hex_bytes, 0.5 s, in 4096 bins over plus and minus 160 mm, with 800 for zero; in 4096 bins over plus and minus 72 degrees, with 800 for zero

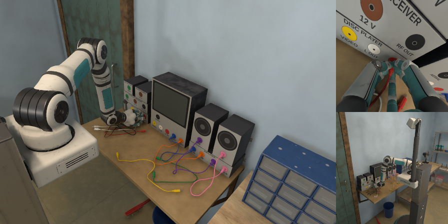R -118 806 1140, 63 42 66, 60 28 -75, 7, tips 0 -10 146, 10 -3 146, 6 9 146, -7 11 146, -12 -4 146. Base. Camera 853, 4 55 83, 100 -7 0

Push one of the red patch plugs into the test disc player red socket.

8517EB894800800800D89800800800800800800800800800800800800800800800800800800
